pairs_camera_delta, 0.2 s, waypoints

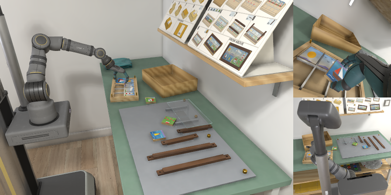R -161 -110 1443, 4 80 60, 99 7 -16, 53, tips 13 7 104, 18 73 105, 3 73 105. Base. Camera 631, -3 -89 -45

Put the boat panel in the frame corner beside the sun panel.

position x=-20 y=-31 z=+75 rotation rx=+1.4 ry=-10.3 rz=-6.2 grip=-15 thumb thumb_x=+1 thumb_y=+14 thumb_z=-1 index index_x=+0 index_y=-8 index_z=+0 middle middle_x=+0 middle_y=-6 middle_z=-1 | base forward=+0 left=+0 turn_left=+0.0
